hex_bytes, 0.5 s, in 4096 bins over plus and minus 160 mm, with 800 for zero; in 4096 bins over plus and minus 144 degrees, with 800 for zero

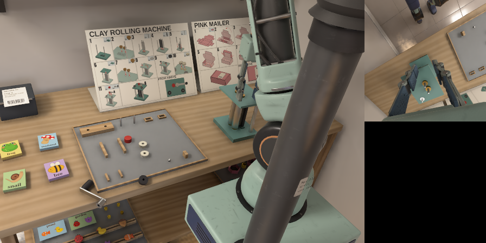R 252 489 881, 0 100 1, -97 0 -23, 43. Base. Camera 698, 5 57 82, 100 -9 0

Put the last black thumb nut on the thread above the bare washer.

9DAB3F8DB8027FC5C5B04800800800
